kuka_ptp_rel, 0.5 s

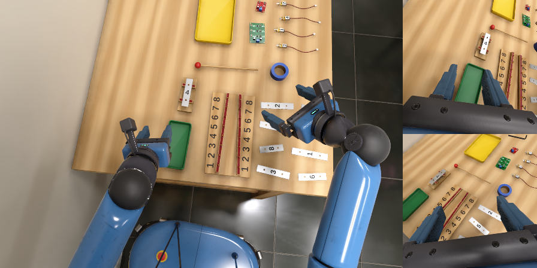R joints 2 4 104 33 -75 128, 571 -117 998, 52 51 -69, 75 -66 7, 94. L joints -14 -21 118 -14 -56 -147, 455 170 940, 69 4 -72, 20 -97 14, 46. Torso joints 783. Camera 278 31 1660, 26 4 -96, 21 -98 1

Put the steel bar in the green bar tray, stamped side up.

R: PTP_REL {A1 0.01, A2 -0.09, A3 0.16, A4 0.00, A5 -0.03, A6 0.01}
L: PTP_REL {A1 -0.34, A2 18.88, A3 -22.79, A4 0.83, A5 0.77, A6 -8.84}
